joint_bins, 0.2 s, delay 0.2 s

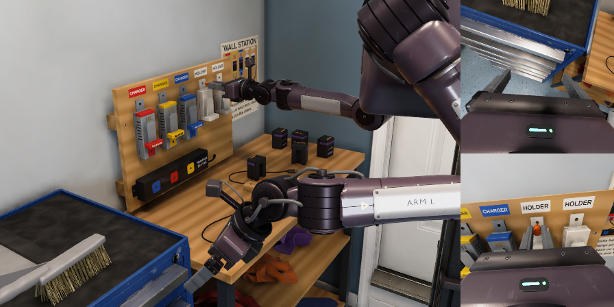R joints 7 13 22 82 -8 -1 9, 659 -485 351, 97 -26 0, -26 -97 0, 16. L joints -42 3 22 129 -31 -42 22, 364 303 218, 65 -1 -76, 0 -100 1, 110. Torso joints 945. Base. Camera 68 941 719, 33 -87 -37, -94 -34 -3

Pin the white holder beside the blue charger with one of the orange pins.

134 129 127 120 128 130 128 0 128 128 128 128 128 128 128 255 128 128 128 128
